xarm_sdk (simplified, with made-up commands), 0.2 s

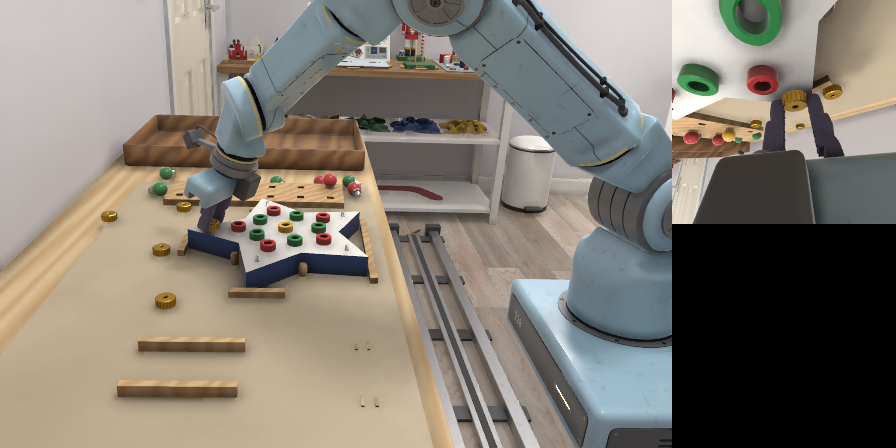R 644 -143 825, 32 -17 -93, 47 88 0, 23. Base. Camera 497 737 1181, -4 -92 -38, -100 3 3
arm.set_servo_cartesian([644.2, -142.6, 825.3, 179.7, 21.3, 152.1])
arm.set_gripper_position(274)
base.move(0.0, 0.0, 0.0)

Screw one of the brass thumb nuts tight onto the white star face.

arm.set_servo_cartesian([642.4, -140.1, 825.8, 179.9, 21.5, 138.6])
arm.set_gripper_position(0)
